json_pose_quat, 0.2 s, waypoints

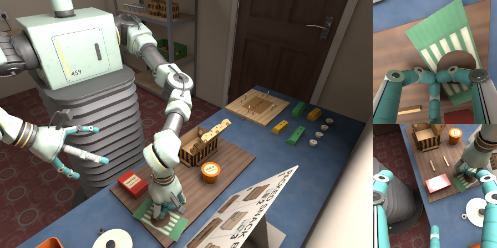R 396 -150 201, 18 68 -71, 74 -57 -35, 142, tips 0 -82 147, 71 41 147, -71 41 147. L 574 -28 11, 0 0 -100, 35 -94 0, 2, tips 0 11 132, 6 -4 132, -7 -4 132. Base. Camera 922 -250 657, -60 53 -60, 67 75 -1
{"right": {"position": [0.396, -0.150, 0.201], "rotation": [0.303, -0.854, -0.353, -0.232], "gripper": 0.142, "thumb": [0.000, -0.082, 0.147], "index": [0.071, 0.041, 0.147], "middle": [-0.071, 0.041, 0.147]}, "left": {"position": [0.574, -0.028, 0.011], "rotation": [0.000, -0.984, -0.176, -0.002], "gripper": 0.002, "thumb": [0.000, 0.011, 0.132], "index": [0.006, -0.004, 0.132], "middle": [-0.007, -0.004, 0.132]}, "base": [0.000, 0.000, 0.000]}

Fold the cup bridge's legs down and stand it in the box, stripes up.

{"left": {"position": [0.573, -0.027, 0.024], "rotation": [-0.011, -0.977, -0.214, 0.005], "gripper": 0.000, "thumb": [0.000, 0.007, 0.130], "index": [0.001, 0.000, 0.129], "middle": [-0.003, -0.002, 0.130]}}
